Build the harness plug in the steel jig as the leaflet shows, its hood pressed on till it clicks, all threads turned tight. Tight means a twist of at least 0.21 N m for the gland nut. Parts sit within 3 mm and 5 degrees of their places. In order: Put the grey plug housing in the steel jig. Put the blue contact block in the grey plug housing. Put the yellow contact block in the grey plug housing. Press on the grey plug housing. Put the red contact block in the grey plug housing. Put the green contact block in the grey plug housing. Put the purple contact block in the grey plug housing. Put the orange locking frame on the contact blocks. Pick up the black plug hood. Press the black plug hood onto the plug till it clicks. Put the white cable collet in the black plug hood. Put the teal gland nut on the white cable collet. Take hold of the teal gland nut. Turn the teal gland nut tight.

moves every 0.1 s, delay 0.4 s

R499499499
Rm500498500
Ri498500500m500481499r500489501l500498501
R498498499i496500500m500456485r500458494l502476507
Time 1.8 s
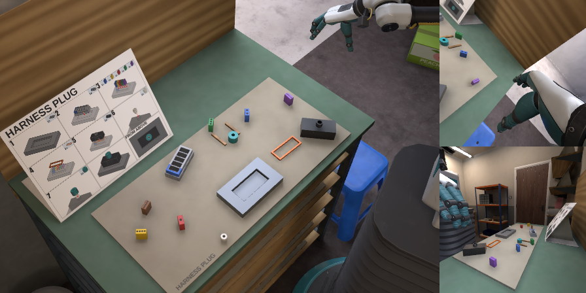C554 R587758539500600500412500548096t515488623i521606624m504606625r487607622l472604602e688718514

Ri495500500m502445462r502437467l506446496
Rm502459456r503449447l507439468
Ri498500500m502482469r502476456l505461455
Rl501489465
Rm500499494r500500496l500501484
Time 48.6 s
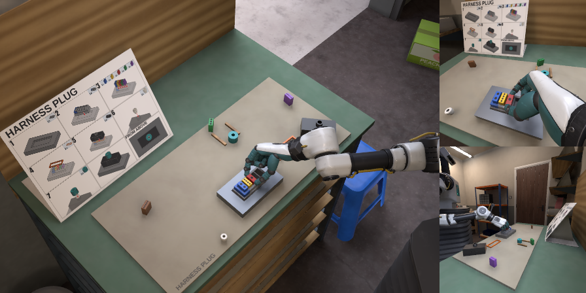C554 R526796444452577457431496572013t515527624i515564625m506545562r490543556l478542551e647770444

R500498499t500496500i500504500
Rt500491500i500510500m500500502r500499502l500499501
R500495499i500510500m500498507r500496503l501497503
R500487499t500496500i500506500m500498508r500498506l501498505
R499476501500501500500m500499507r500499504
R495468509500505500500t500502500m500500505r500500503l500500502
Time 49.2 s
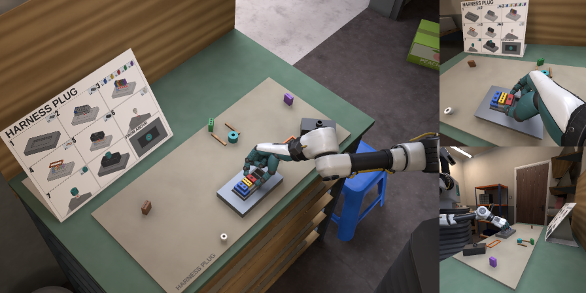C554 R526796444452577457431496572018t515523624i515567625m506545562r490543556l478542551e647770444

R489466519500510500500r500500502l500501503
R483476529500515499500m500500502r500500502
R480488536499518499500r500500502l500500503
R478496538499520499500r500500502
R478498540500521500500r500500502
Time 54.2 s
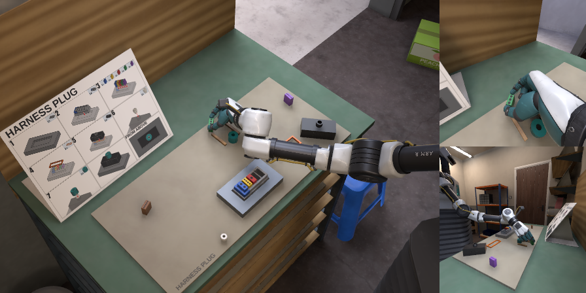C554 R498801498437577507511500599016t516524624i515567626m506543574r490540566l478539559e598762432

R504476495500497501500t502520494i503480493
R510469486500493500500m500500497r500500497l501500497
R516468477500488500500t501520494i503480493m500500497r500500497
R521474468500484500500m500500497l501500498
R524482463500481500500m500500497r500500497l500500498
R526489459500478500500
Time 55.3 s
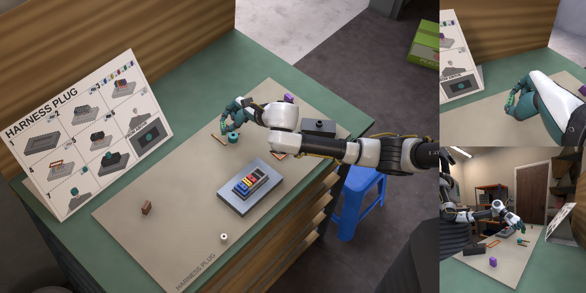C554 R509787481437577490483499599012t515527624i515564625m507543567r490540560l479539554e620768442

R524499461500479500500m500501499r499501499l500501499
R521499465499481500500
R516499473499485500500
R511499481499490500500m500501499r500502499l500501499
R506499488500494499500
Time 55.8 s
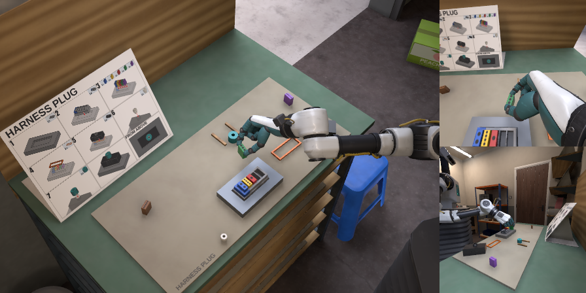C554 R522786460445577468448499586012t515527624i515564625m507543564r490541557l479540552e641764452

R503499493500496499500
R501499496
hold
hold
hold
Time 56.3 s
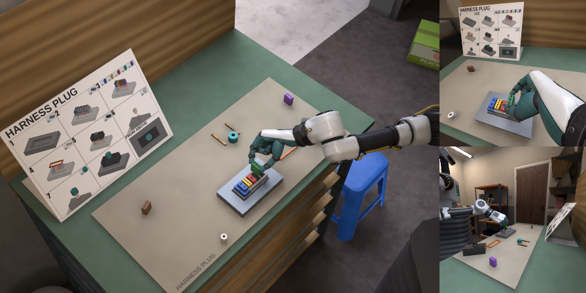C554 R530786448454577456431500572013t515527624i515564625m507545563r490543556l478542551e650758458

hold
R499499499
R498499499
hold
hold
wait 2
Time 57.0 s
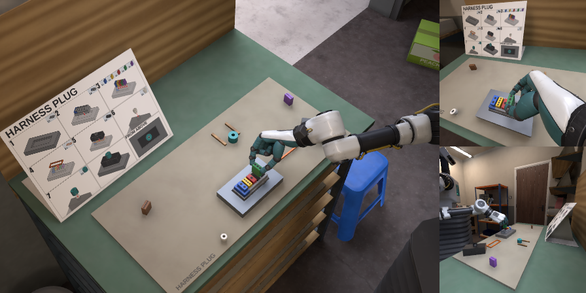C554 R530787447455577455429500571013t515527624i515564625m507545562r490543556l478542551e650757459

R500500499501501500500
R499501498
R499502498
R499503498
R500504499
R500504499
R500504499
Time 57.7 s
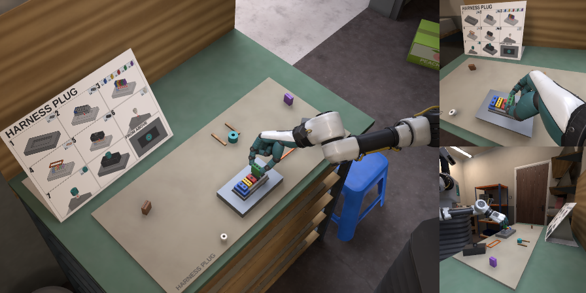C554 R529787447455577456430500571013t515527624i515564625m507545562r490543556l478542551e649759457

R500505499
R500505499
R500504499
R500503499
R500504499
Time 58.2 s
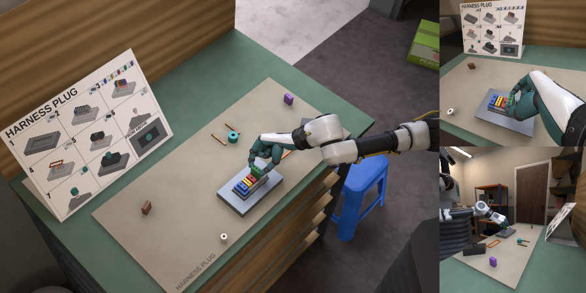C554 R529789447455577456430500571013t515527624i515564625m507545562r490543556l478542551e649761455

R500504499
R500504499
R500504499
R500504499
R500504499
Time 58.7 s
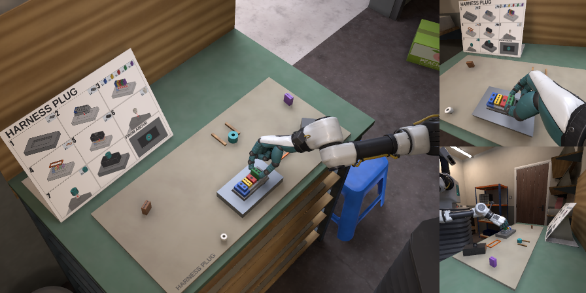C554 R529792447455578456430500571013t515527624i515564625m507545562r490543556l478542551e650763453

R500504499
hold
hold
hold
R500499499t501512497i502488497
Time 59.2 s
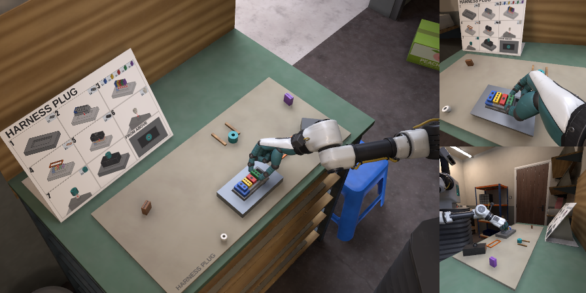C554 R529795447455577456430500571013t515527624i515564625m507545562r490543556l478542551e650765451

Rt500502500i500498500
Rt500498500i500502500
Rt500496500i500503500
R500498499t500493500i500509500m500500502r500499501l500499501
R500495499t500492500i500510500m500499506r500499502l501497503
R500486499t500496500i500507500r500498506l501498505
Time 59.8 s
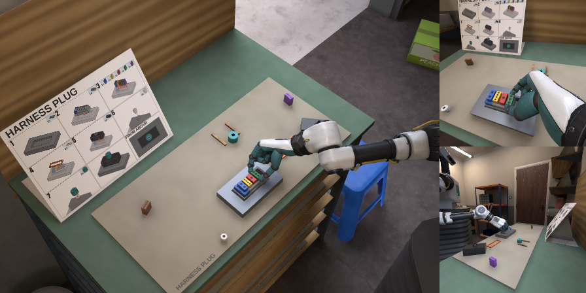C554 R529796447455577456430500571014t515526624i515565626m507545562r490543556l478542551e650765451

R499476502m500500506r500499504l500499503
R498471515m499500506r500499507l500501504
R498473530501500499500r500499505l501499504
R496479544m500499503r500499503l501499504
R494486551500500498500r500500502
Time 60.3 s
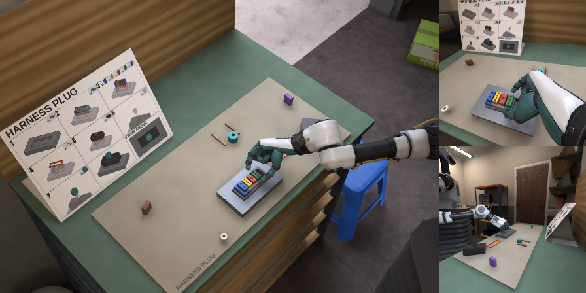C554 R529794447455578456430500571027t515518624i515575626m507544567r490542558l478540553e650764452

R494493555m500500501r500500501
R495498555
R499503555
R502506554501500501500
R503512546
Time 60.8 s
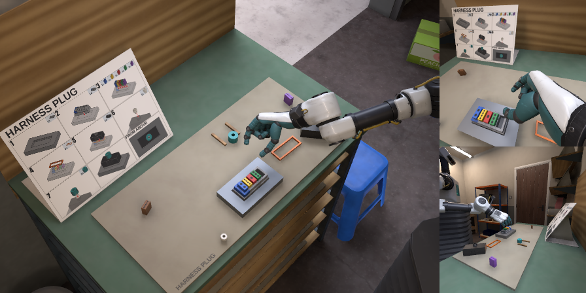C554 R528783463456578456430501571026t515518624i515576626m506543573r490540565l479539559e648739471

R502516535
R501518519
R501517508
R501512501
R501507500
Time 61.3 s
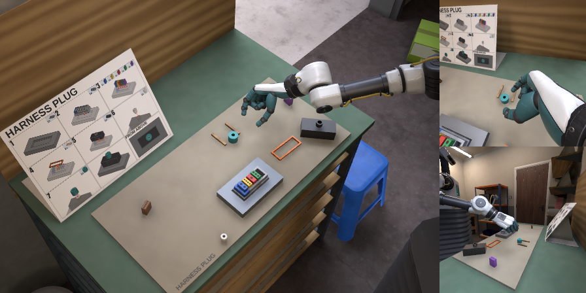C554 R527785488456579456430500571026t515518624i515576626m506544574r490540566l479539559e644731475

hold
hold
hold
hold
hold
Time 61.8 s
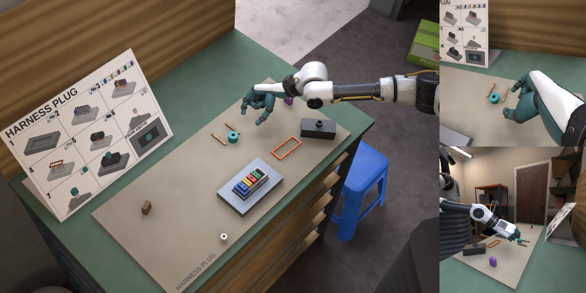C554 R528794496456578456430500571026t515518624i515576626m506544574r490540566l479539559e641740471

hold
R501498497
hold
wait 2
B498498499
B494494495
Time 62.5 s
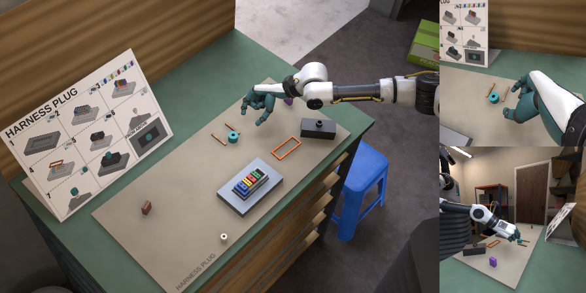C554 R528794496456579456430500571026t515518624i515576626m506544574r490540566l479539559e641740470

B489487490
B483481485
B479477482
B477475480
B477475481
B479478483
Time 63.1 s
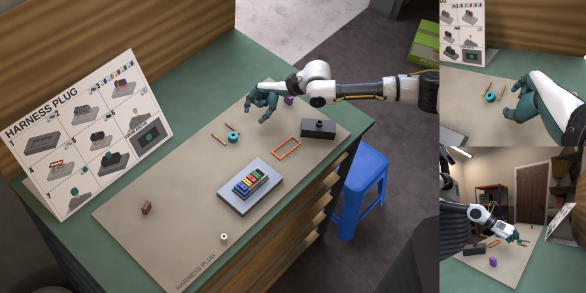C554 R530794498456579457430500572026t515518624i515576626m506544574r490540566l479539559e645740473

R499497496 B484482486
B490488490
B496495496
hold
hold
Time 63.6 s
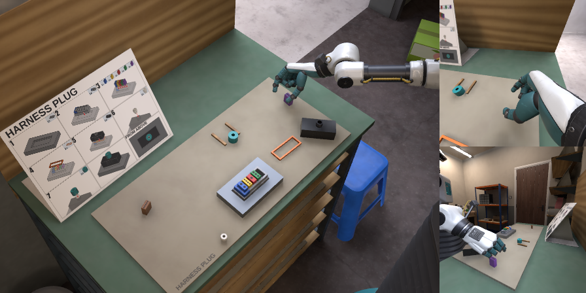C554 R555794521452578460436500577026t515518624i515576626m506544574r490540566l479539559e665740486

hold
hold
hold
hold
hold
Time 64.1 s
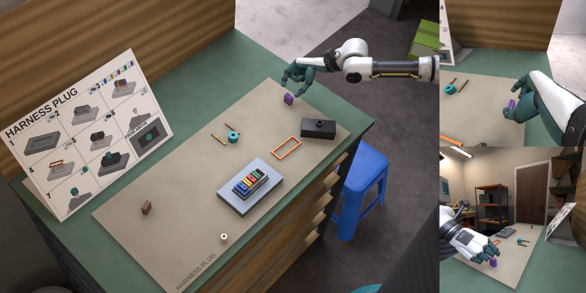C554 R560794525452579461437500578026t515518624i515576626m506544574r490540566l479539559e670740488

hold
hold
hold
R500501498
R500504498500501500500
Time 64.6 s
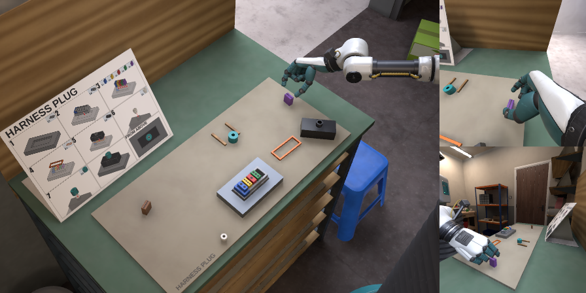C554 R560794525452579461437500578026t515518624i515576626m506544574r490540566l479539559e670740488

R500507498
R500509498
R500509498
R500509498
R501506499501501500500
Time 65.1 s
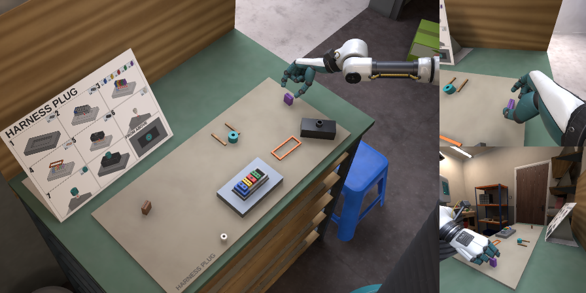C554 R560795525452579461437500578026t515518624i515576626m506544574r490540566l479539559e670741488

R501504499
R501501499
R500500499500500500500
hold
R500498498
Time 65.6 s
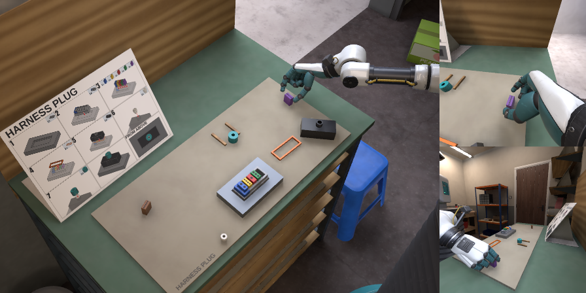C554 R560800525452579462438500579026t515518624i515576626m506544574r490540566l479539559e669746485

hold
hold
R500497499t500505500i500493500
hold
R500498499t500505500i500493500
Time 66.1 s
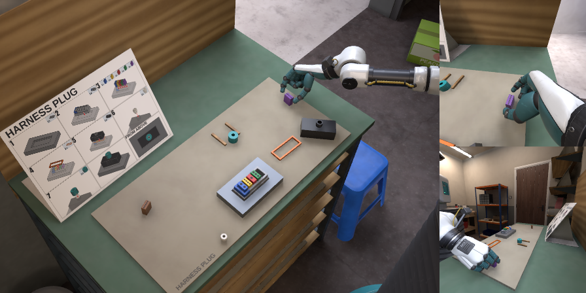C554 R560801525451579462438500579026t515518624i515576626m506544574r490540566l479539559e668747485

R501500498t500504500i500493499
R501501498t500504500i500493500
Rt500504500i500494500
Rt500501500i500499500
R500496498t500508498i501492497m500500499r500500499l500500499
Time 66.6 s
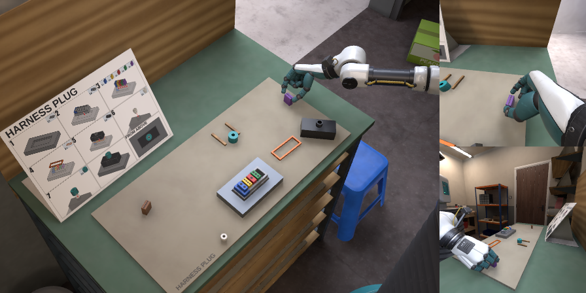C554 R560801525451579462438500579019t515523624i515569626m506544574r490540566l479539559e668747485

R500487497t501516496i502485495m500500497r500500497l500500497
R498477493t501520494i503481493l501500497
R494469480500499500500m500500497r500500497
R489469466500498500500t501520494i503480493m500500497r500500497l501501497
R485474454500498500500t502520494m500500497
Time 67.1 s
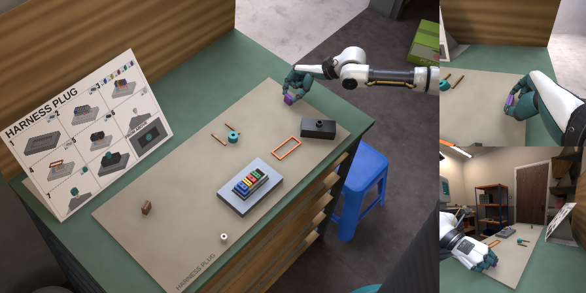C554 R560801525451579462438500579014t515525625i515565626m506544574r490540566l479539559e668747485

R482482448500498500500m500500497r500500497
R481490444500497500500m500500497r500500497l500500498
R480494444500497500500
R481497445500497500500m500500497r500501497l500501498
R481497445500497500500
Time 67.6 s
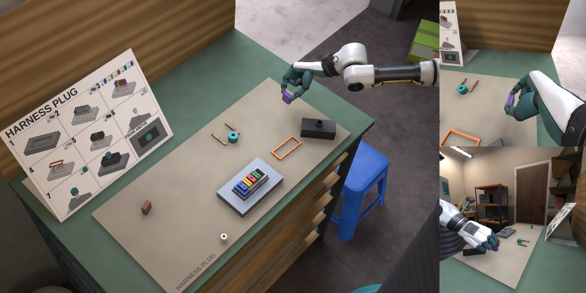C554 R556789514452579461437500578012t515526624i515564625m506544569r490540561l479540555e672741488

R481498445500497500500m500500497
R480499444499497500500m500501498r499501499l500501499
R480499445500497500500
R481498446500497500500
R483498451r500502499
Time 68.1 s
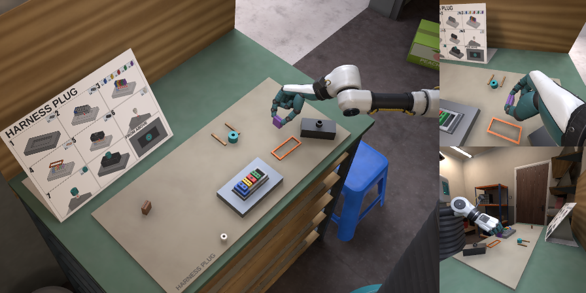C554 R546786487454579459434500575012t515527624i515564625m506544565r490541557l479541552e665760474

R485499457500498500500
R489499468
R493499478
R497499487500499500500
R498498492
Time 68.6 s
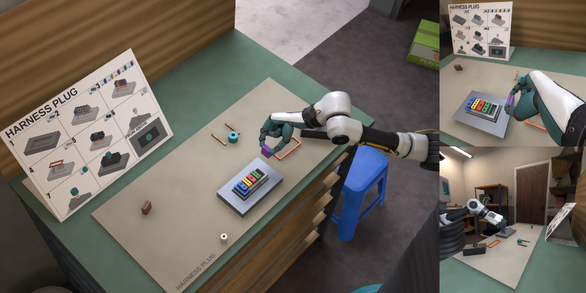C554 R536786460456579457431500572013t515527624i515564625m506545563r490542556l478542551e650777447

hold
hold
hold
R501499499
hold
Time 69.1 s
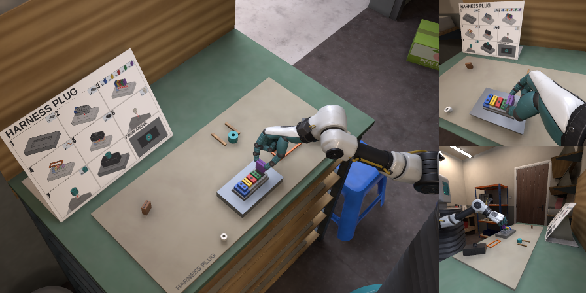C554 R533787450457579456429500571013t515527624i515564625m506545563r490543556l478542551e644780435

R500501499
R500502499
R500504499
R501504499
R501504499
R501504499
R500504499
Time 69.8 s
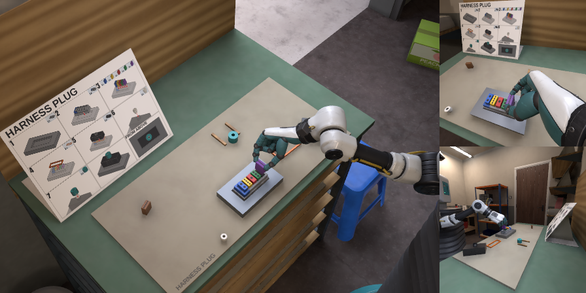C554 R532787450457579456429500571013t515527624i515564625m506545563r490543556l478542551e644780435

R500504499
R501504499501501500500
R501504499
R501504499
R501504499
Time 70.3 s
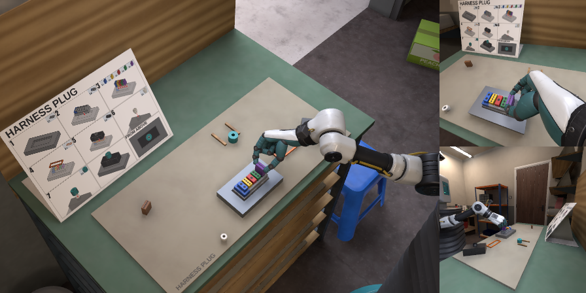C554 R532790450457579456429500570013t515527624i515564625m506545563r490543556l478542551e645780435

R501504499
R500504499
R500504499
R501504499
R501503499
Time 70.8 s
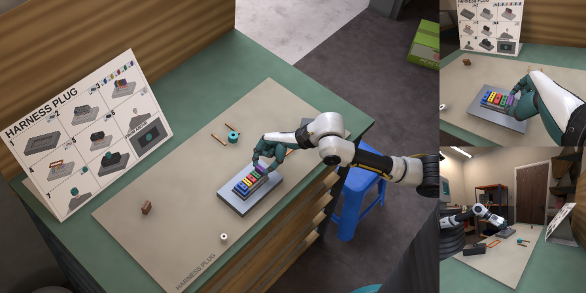C554 R533793450456579457430500571013t515527624i515564625m506545563r490543556l478542551e646781434

hold
hold
hold
hold
hold
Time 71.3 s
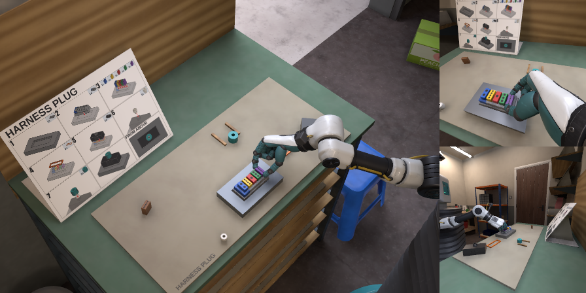C554 R532796450456579457430500571013t515527624i515564625m506545563r490543556l478542551e646781433

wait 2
Rt502518495i503483495
Rt501507499i501497500m500500502r500500501
Rt500486503i499517503m500501503r500499502l500500501
Rt499468501i498535500m500500505r500497506l501499503
Rt499464498i499533498m500499506r500498508l501498506
Rt500475496i501525495m500500506r500499504l501498507
Rt501488497m500500505r500500502
Rm500499504r500500502l500499502
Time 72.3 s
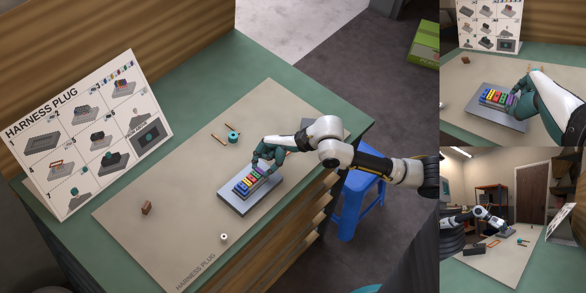C554 R533796450456579457430500571016t515525625i515568627m506545564r490543557l478542551e646781433

Rl500500501
R500496500t500512501i500488502r500500502l500500501
R501487500t500516500i500481497
R503479503502500499500t500515497i500483495
R510478512506500494500t500511491i501485484
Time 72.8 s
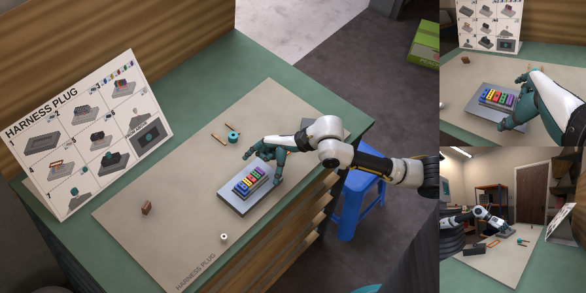C554 R533796450456579457430500571072t515488623i515606623m506544573r490541564l479539559e646781433

R518484522511501488500t500512484i501490486
R522489529514501485500t500509488i500496493
R523493530515501484500t500505492i500499497
R524497531516501484500t499501500
R524501530516501483500t500504500i501494497m500500498r500500499l500500498
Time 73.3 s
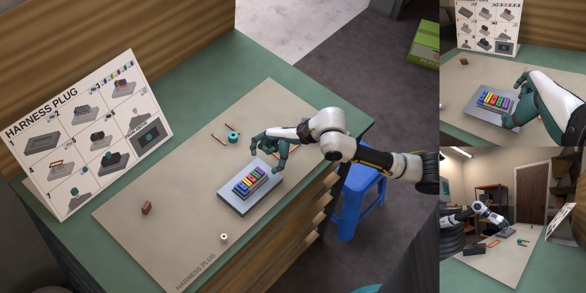C554 R535790454461583461430500571039t516508618i516580614m506544574r490541566l479539560e645780436

R523508530515501484500t500502499i500499500m499500500r500499500l500500499
R520516527513501485500t501507497i501495499m500500498r500500498l500500498
R516524521511501488500t500499498i499503500m500500501r500500501l500500501
R511527513508501492500i500502500
R506525506
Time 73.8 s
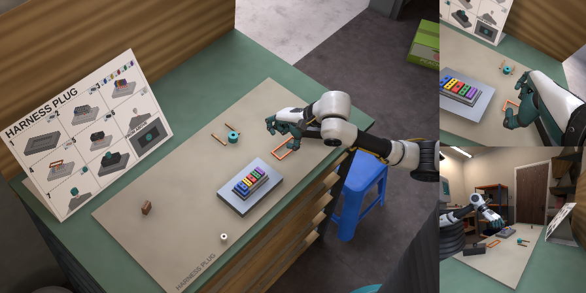C554 R548789470485598485431500573028t516517609i516575607m506544573r490541565l479539559e643777443

R503518502502500498500m500500501
R501510500
R501505499
hold
hold
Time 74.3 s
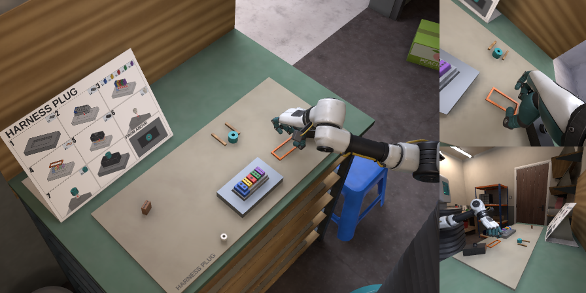C554 R554801479500600499432501574028t516517607i516577607m506544574r490540566l478539559e645778443

R500498499
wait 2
R500500499500501500500
R500503498
R500506498
R500508498500501500500
R501509498
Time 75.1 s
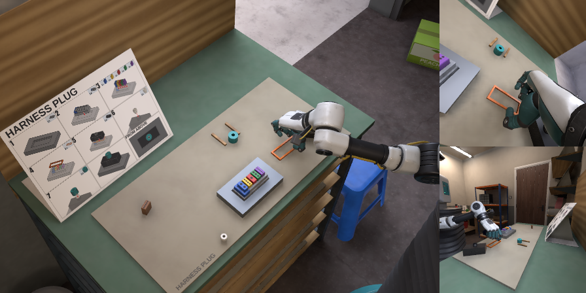C554 R554804479501600499432501574029t516517607i516577607m506544574r490540566l478539559e646778442

R501510499
R501508499
R500506499
R501504499
hold
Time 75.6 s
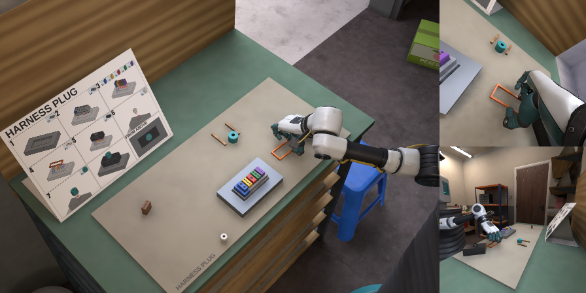C554 R554808478501600499434501575029t516517607i516577607m506544574r490540566l478539559e646779440

hold
hold
R500497499t501505500i500495500
hold
R500498499i501495500
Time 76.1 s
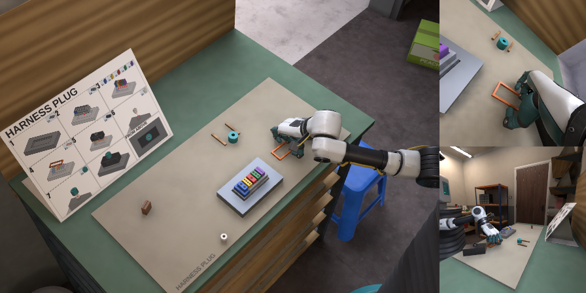C554 R554811479501600499434501575029t516517607i516577607m506544574r490540566l478539559e646779440

R500500499t500503499i500495500
R500501499t500502500i500495501
Rt500498500i500499500
Rt500501500i500498499m500500499r500500499l501500499
R501500499t500502499m500500497r500500497l501500498
R501497499t500504499i500496499l501500497
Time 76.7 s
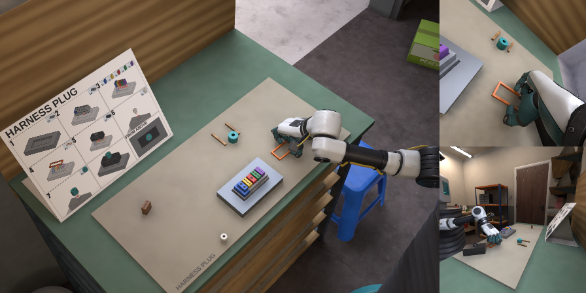C554 R554811479501600499433501575021t517522606i517571608m506544574r490540566l478539559e646779440

R501494499t501504499i501495499m500500497r500500497
R500491499t500504499i501494498m500500497r500500497l500500498
R500488498t500505499i501493498m500500497r500500497l500500498
R499481497t500506498i501492497m500500497r500500497l500500498
R497473494t500507498m500500497r500500497l501501498
R489463486500499499500
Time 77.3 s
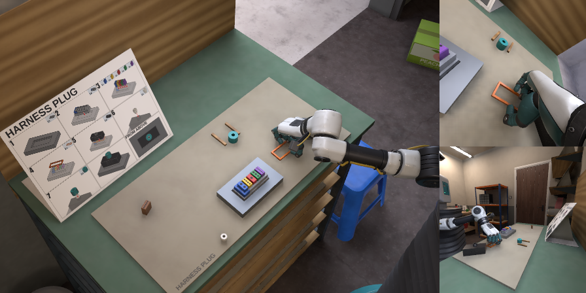C554 R554810479501600499433501575020t517522607i517570608m506544571r490540562l479539556e646779440

R481459476500499498500m500500497r500501498l500501498
R472466464500498497500
R466478456500498496500
R463489452499498495500m500501498r499501499l500501499
R463495453499498495500
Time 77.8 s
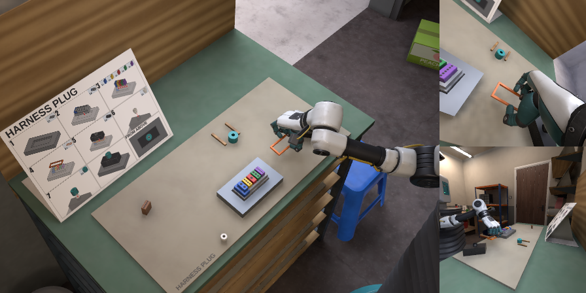C554 R553800476501600499433501574020t517522607i517570608m506544567r490540559l479540554e642778439

R466499457500498496500
R471502462500498497500r500501499l500501499
R479503472
R486504480500499499500
R493503489
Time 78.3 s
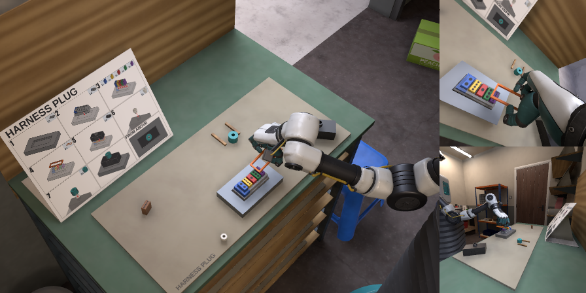C554 R536791456508600498431507572021t517522607i517570608m506545563r490542557l478541552e620772420

R497502494
R499500497
hold
hold
hold
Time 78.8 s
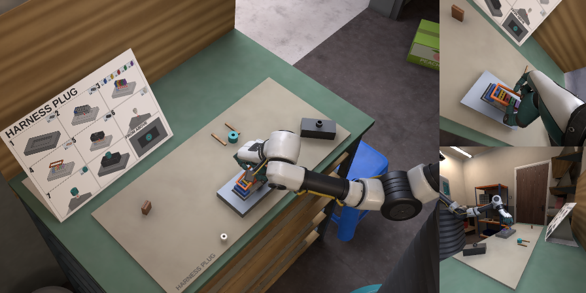C554 R526793443512599498430510571021t517522607i517570608m506545563r490542556l478542551e612766410

R501498499498500501500
R501499500496500503500
R502499500494500505500
R502499500494500506500
R502499500494500506500
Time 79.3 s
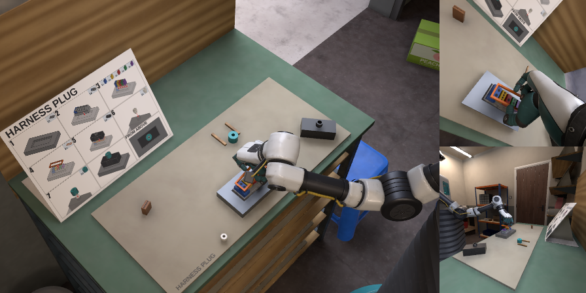C554 R525793443512599498430509571021t517522607i517570608m506545563r490542556l478542551e612766410

R501498500493500505500
R501498500493500505500
R501499500493500505500
R502500500495500505500
R501501500
